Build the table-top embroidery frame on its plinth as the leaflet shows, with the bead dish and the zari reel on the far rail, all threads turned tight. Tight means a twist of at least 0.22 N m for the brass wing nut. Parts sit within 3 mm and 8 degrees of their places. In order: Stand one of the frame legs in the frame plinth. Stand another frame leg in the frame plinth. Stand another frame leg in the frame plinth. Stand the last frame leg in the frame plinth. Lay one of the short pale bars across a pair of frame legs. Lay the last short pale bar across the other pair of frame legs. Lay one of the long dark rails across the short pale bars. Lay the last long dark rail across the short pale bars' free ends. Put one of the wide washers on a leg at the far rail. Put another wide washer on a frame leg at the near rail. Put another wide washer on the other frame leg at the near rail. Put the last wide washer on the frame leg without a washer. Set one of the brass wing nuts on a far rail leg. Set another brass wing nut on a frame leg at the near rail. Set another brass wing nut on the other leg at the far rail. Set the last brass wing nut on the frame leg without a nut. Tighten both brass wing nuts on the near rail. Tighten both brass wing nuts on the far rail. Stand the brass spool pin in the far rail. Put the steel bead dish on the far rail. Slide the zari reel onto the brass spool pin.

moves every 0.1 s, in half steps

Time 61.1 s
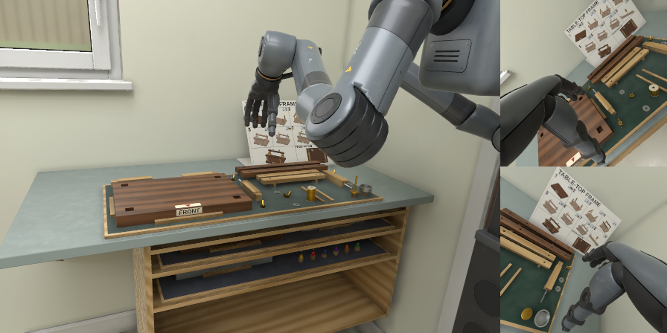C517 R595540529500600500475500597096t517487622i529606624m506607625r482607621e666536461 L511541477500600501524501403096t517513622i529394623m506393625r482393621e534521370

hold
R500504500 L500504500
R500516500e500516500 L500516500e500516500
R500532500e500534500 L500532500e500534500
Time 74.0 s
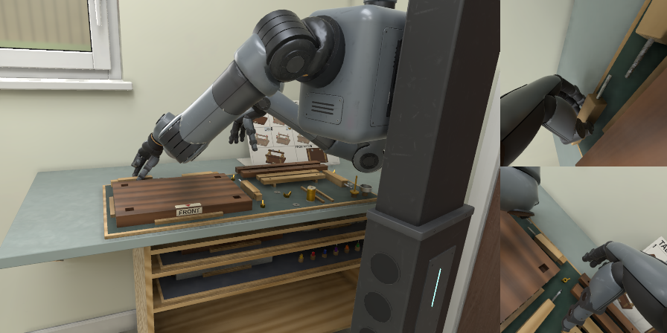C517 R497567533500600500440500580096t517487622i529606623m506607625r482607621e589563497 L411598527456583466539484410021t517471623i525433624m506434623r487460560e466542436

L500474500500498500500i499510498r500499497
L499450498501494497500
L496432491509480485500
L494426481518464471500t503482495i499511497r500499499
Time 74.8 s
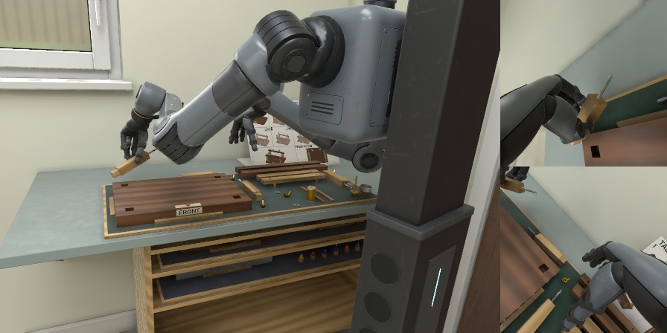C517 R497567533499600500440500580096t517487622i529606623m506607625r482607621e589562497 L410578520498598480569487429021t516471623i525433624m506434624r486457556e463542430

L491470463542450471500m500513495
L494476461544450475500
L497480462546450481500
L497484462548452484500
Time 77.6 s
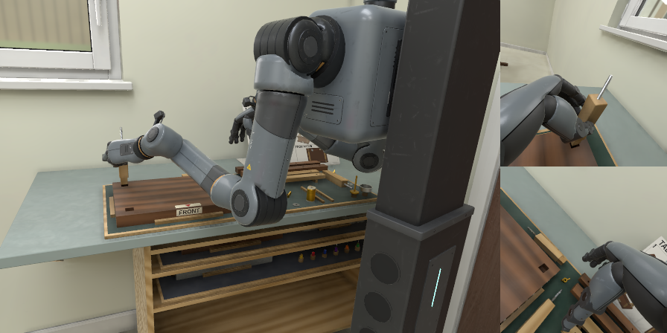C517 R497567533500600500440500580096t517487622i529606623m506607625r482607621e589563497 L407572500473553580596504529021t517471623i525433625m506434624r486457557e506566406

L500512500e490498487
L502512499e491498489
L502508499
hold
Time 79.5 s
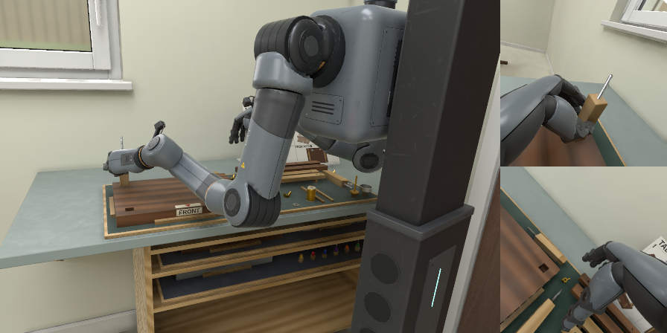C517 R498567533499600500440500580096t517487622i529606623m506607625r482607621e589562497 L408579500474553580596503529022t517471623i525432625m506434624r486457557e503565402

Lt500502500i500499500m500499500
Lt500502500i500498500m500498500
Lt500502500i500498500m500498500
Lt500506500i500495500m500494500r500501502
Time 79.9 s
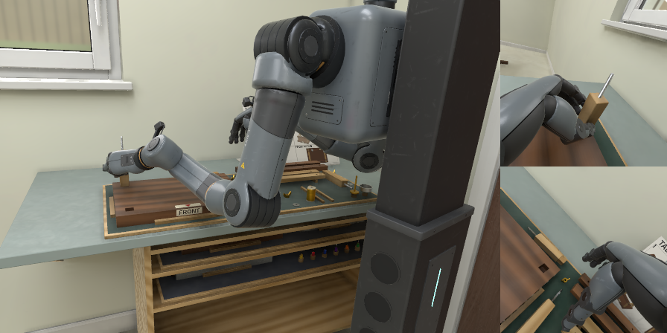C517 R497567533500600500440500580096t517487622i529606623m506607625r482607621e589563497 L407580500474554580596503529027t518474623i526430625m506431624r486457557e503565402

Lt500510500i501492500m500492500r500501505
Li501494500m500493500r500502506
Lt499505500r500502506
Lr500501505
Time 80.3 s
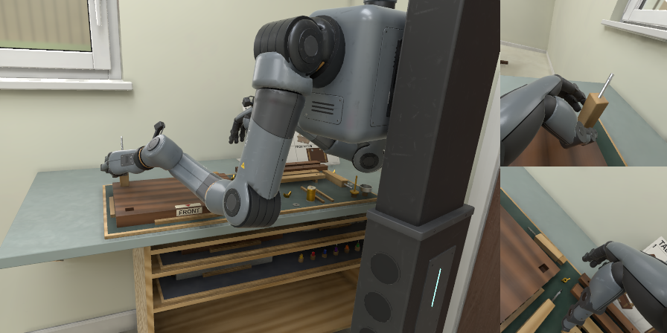C517 R497567533499600500440500580096t517487622i529606623m506607625r482607621e589562497 L407580500474554580596503529044t517483623i526423625m506423624r487460564e503565402

hold
Lr500500502
hold
hold
R514484512500488500500e517496525 L506486478
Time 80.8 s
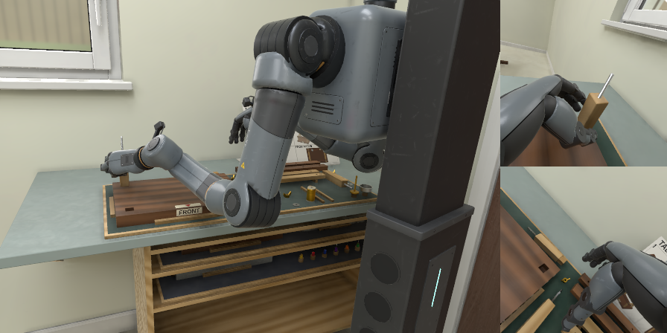C517 R498566533500600500439500579096t517487622i529606623m506607625r482607621e589562497 L408579499474553580596503529044t517484623i526423625m506423624r487460566e503565402

R531472526500474500500e540490555 L514470457500502500500
R559472547500458500500e576482577 L532450452497514497500
R578482562498448501500e595482566 L548440465491532493500
R589492571498442501500 L562444502483548490500
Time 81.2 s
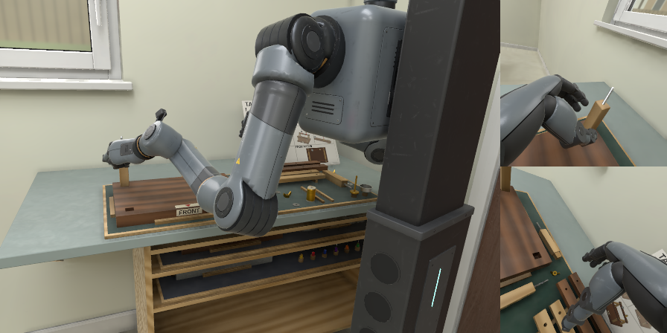C517 R511562544499600500417500556096t517487622i529606623m506607625r482607621e603559510 L416569491488558581599501514044t517484623i526423625m506423624r487460566e500561386

R593500576500438500500 L567456539478558490500
R594506578500438500500 L567470565475562491500
R594510580499440498500 L567478580474562494500e374424510
R597514581497438499500 L566486589472562496500
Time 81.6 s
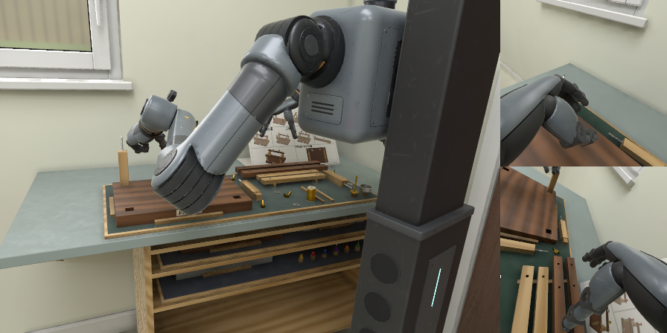C517 R531563560500600501401500513096t517487622i529606623m506607625r482607621e622554516 L432563505524571566595495471044t517484623i526423625m506423624r487460566e477546380

R594516578498438501500e541466530 L564494595474562500500
R580514566498444501500e523470529 L562504600475562502500
R563512552499454498500 L561514602476562506500
R534506529499472498500 L558526601478562509500
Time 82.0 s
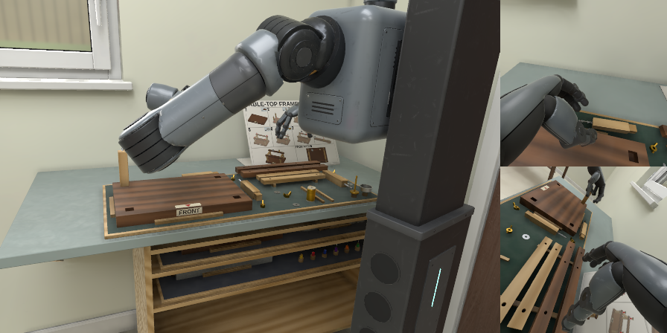C517 R546566573500600500403500475096t517487622i529606623m506607625r482607621e629547522 L447566525545582536573488433044t517484623i526423625m506423624r487460566e458536398

R513502510 L557540600479560511500
L549558586483552511500
L541574572487544510500
L527576547491530508500
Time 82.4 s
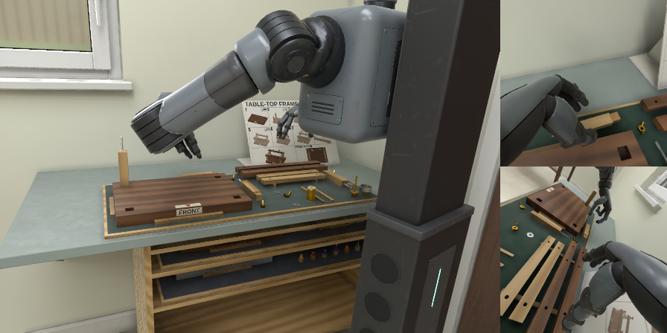C517 R547566573500600500404500474096t517487622i529606623m506607625r482607621e629546524 L457580541547588508546483413044t517484623i526423625m506423624r487460566e455534423

L513566525496518506500
L504540509
R499500498
L500500500501500502500
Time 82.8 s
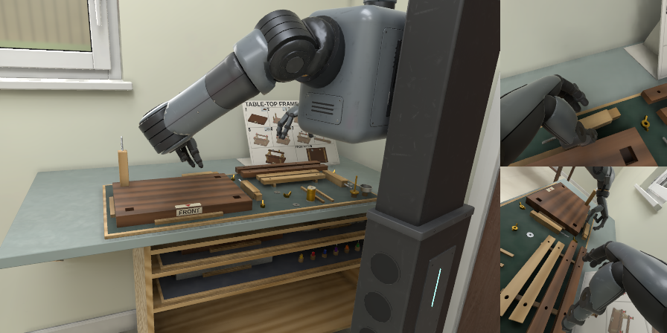C517 R547566573500600500404500474096t517487622i529606623m506607625r482607621e629546524 L458587543546589505542483411044t517484623i526423625m506423624r487460566e458536429

hold
L501504502t500497500i500503500m500502500
L499522503t500495500i500505500m500504500
L499542503500498500500i500505500m500504500
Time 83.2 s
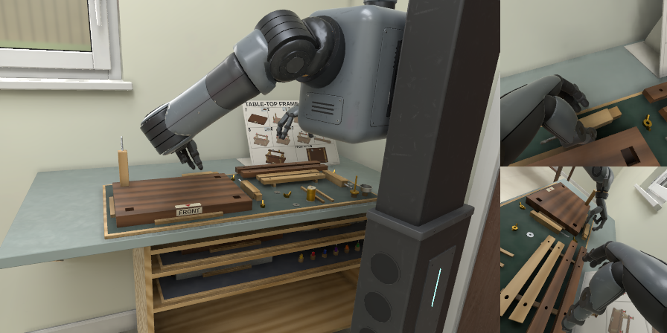C517 R547566573500600500404500474096t517487622i529606623m506607625r482607621e629546524 L458590544546589505542483411038t517481623i526426625m506426624r487460566e458536429

L498548501t500496500i500504500m500504500
L500540500t501495499i500503499
L500522500t500499500i500501500
Lt500497500i500502500m500501500
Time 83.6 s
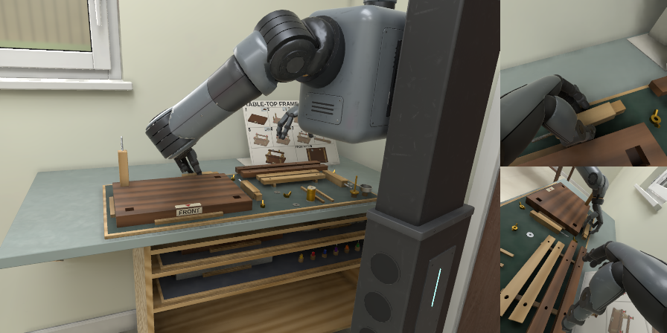C517 R547566573500600500404500474096t517487622i529606623m506607625r482607621e629546524 L457597544546589505543483411032t517477623i526430624m506429624r487460566e460539431

L500500500501500502500t501491499i500505500m500504499r500500498
Lt501485497i499508498m500507498r500500497
Lt500503500i500498500m500499500r500500501
Lt499506501m500498501
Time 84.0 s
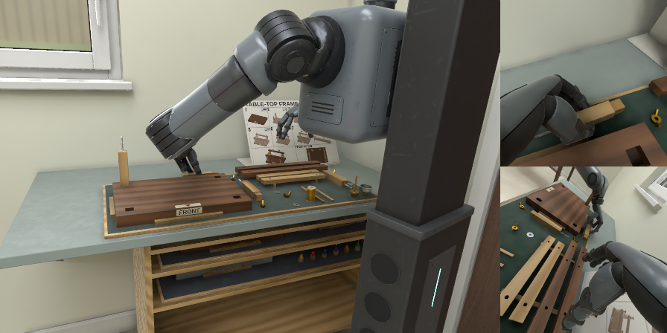C517 R547566573500600500404500474096t517487622i529606623m506607625r482607621e629546524 L457597544545589505543484411026t517474623i525432624m506431624r487460566e461539430

Lt500498500i500501500m500501500r500500502
Lt501483496i499508498m500507498r500500498
Lt503473492i499514497m500512496r500500497
Lt503474490i499513496m500513495r500500497
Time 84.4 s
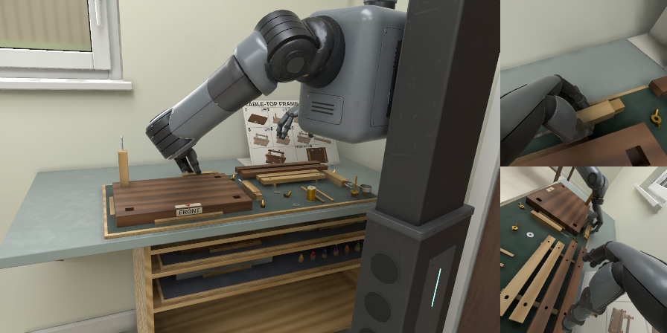C517 R547566573500600500404500474096t517487622i529606623m506607625r482607621e629546524 L457597544545589505543484411021t517470623i525433624m506432624r487460564e461539430

Lt503475491i499514496m500514495r500500497
Lr500500497
Li499515496r500500497
Li499514496r500500497
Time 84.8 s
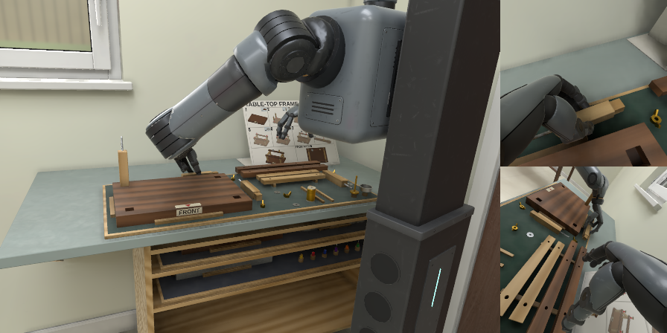C517 R547566573500600500404500474096t517487622i529606623m506607625r482607621e629546524 L457597544545589505543484411021t517470623i525434624m506432624r487460561e461539430

hold
L499494498r500499497
L499474498
L498448494497500503500
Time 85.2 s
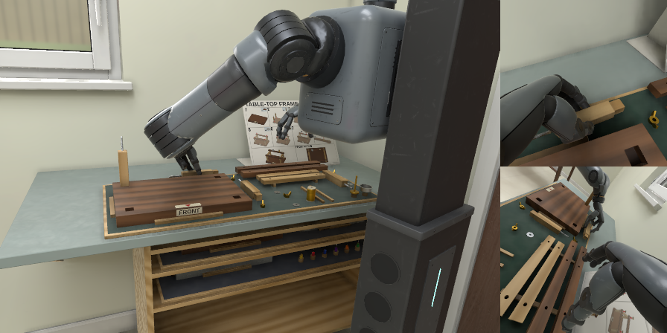C517 R547566573500600500404500474096t517487622i529606623m506607625r482607621e629546524 L457593543545589505543484411021t517470623i525434624m506433624r487459557e460538430

L492426475492502517500r500499499
L487416449486504530500
L478422422481504543500
L471438401476504551500
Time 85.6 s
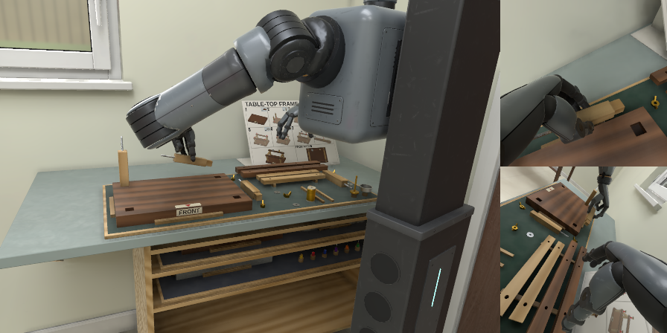C517 R547566573500600500404500474096t517487622i529606623m506607625r482607621e629546524 L453577531521598494545485412021t517470623i525434624m506433624r487458557e454532422

L469452391475504554500e468450435
L465460387475504554500
L464470385475504554500
L466478384475504554500
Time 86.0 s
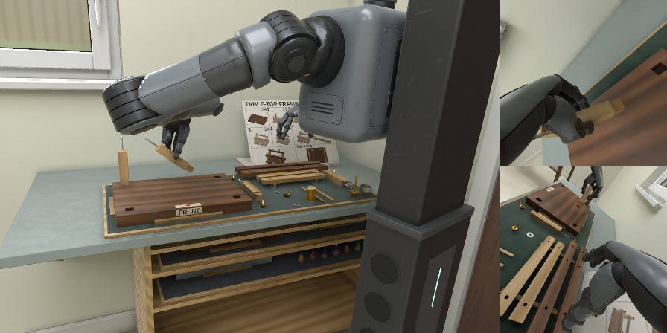C517 R547566573500600500404500474096t517487622i529606623m506607625r482607621e629546524 L444570506481596478548490413021t517470623i525434624m506433624r487458557e448522407

L465484382476504556500
L465490380474504557500
L463498381476502556500
L463506381477502558500
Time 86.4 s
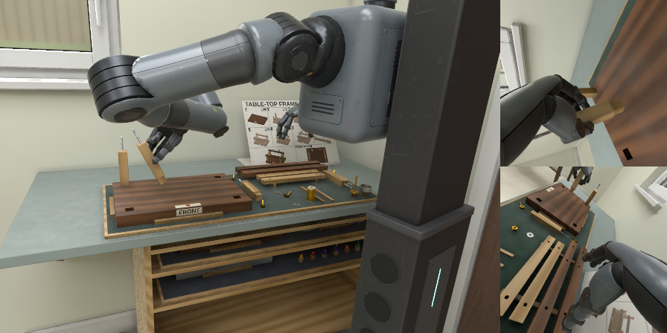C517 R547566573500600500404500474096t517487622i529606623m506607625r482607621e629546524 L435567480444575464550496413021t517470623i525434624m506433624r487458557e448514393

L465516387477504558500
L469524400479504552500e512486462
L478534427483502542500e509504481
L488536455488500529500
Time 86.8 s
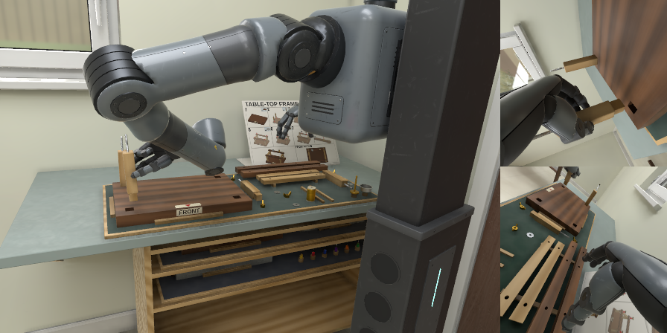C517 R547566573500600500404500474096t517487622i529606623m506607625r482607621e629546524 L428572461422546458549502413021t517470623i525434624m506433624r487458557e451510384

L493524479493500514500
hold
hold
L502500499
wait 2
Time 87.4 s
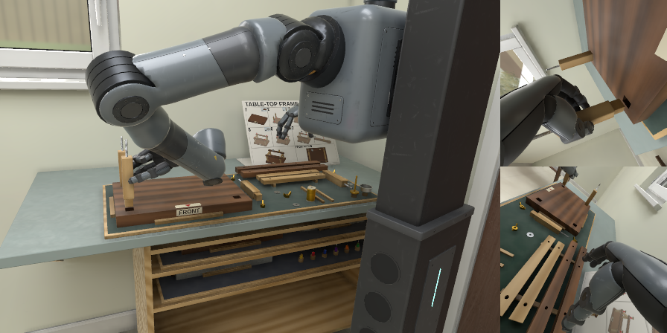C517 R547566573500600500404500474096t517487622i529606623m506607625r482607621e629546524 L428574460420542457549502413021t517470623i525434624m506433624r487458557e451512384

L501504502
L501510502501502497500
L500512500
L500512500
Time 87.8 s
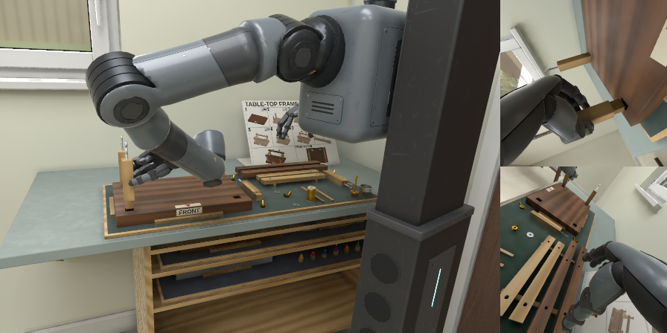C517 R547566573500600500404500474096t517487622i529606623m506607625r482607621e629546524 L428576460421543457548502412021t517470623i525434624m506433624r487458557e452513384

L500512500
L500512500
L500508500
hold
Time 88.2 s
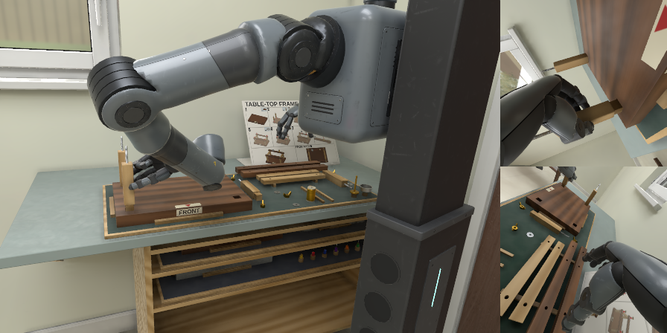C517 R547566573500600500404500474096t517487622i529606623m506607625r482607621e629546524 L428578460421543457548502412021t517470623i525434624m506433624r487458557e452514384

hold
L502510499
L502520499
L500522500
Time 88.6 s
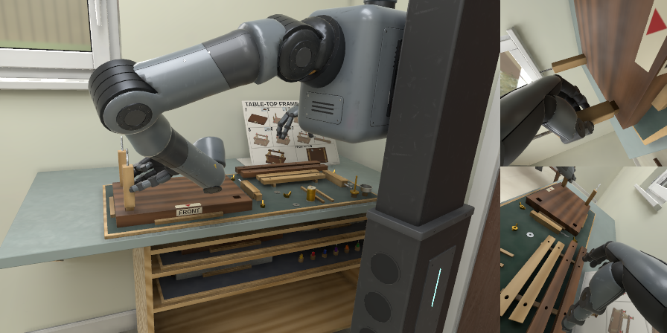C517 R547566573500600500404500474096t517487622i529606623m506607625r482607621e629546524 L428580460421543457548502412021t517470623i525434624m506433624r487458557e452516384

L500520500
L500512500
L502506499
hold
